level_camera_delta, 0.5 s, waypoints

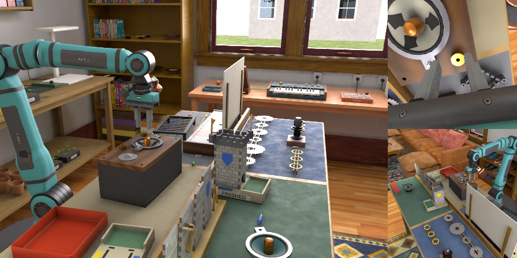R -181 415 1275, 0 100 0, -90 0 43, 36. Base. Camera 604, 0 32 95, 100 0 0

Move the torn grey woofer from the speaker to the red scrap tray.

R517491435501594500500 B500500500
